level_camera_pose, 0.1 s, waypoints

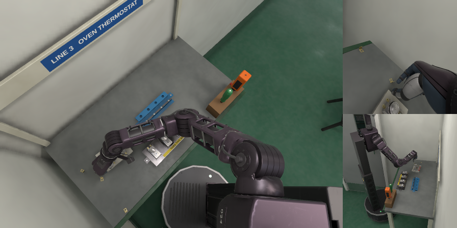R -203 918 63, 0 100 -1, -68 0 -73, 6, tips 13 26 105, 13 53 105, 5 37 62, -8 34 55, -18 33 50. Base. Camera 1824, 6 95 32, 100 -6 0
R449729266500600499432500427006t500500500i500500500m500500500r500500500l500500500 B500500500

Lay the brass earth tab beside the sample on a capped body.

R439738259500600500447500415006l500500499
